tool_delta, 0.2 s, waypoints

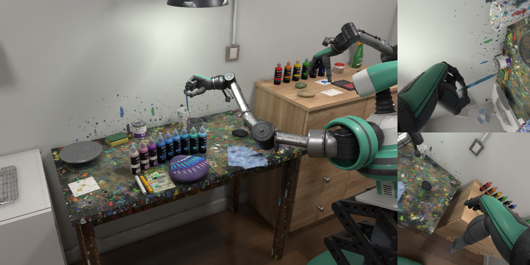R 519 450 1425, 0 100 0, -46 0 89, 96, tips 15 -12 123, 21 106 124, 4 106 125, -13 107 122, -28 104 102. L -65 564 1499, -84 34 -42, 48 10 -87, 0, tips 18 -37 106, 20 -53 108, 7 -45 63, -10 -43 56, -22 -42 51. Camera 812, 0 45 89, 100 0 0

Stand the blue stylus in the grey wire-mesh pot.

R500500500500500500500 L522487493500493511500t501495498i501505497m500500500r500500500l500500500
